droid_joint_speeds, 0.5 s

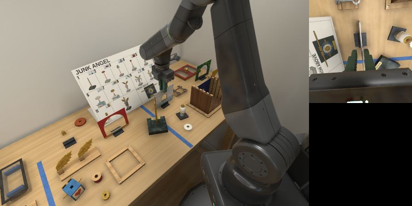R joints 57 38 86 0 56 88, 280 -453 961, 0 0 -100, -58 81 0, 16. Torso joints 478. Base. Camera 339 221 1454, -1 -76 -65, -100 7 -7

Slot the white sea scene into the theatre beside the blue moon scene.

[0.00, 0.00, -0.01, 0.00, 0.01, 0.00, 1.00, 0.000, 0.000, 0.000, 0.000]
